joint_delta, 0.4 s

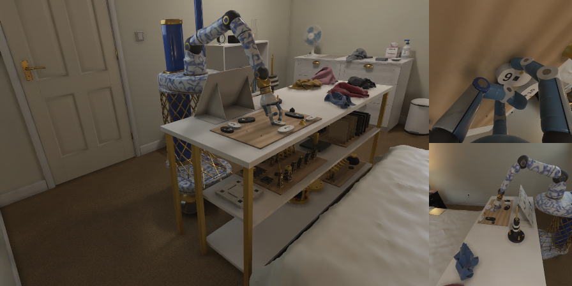R joints -5 61 -2 87 5 11 -2, 660 32 780, 35 1 -94, 94 1 35, 40, tips 0 29 102, 25 12 148, -25 12 148. Torso joints 582. Base. Camera 1458 -1053 1249, -70 59 -40, 66 75 -5

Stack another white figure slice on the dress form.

R499487499507500507500485t500500500i484499495m516498495
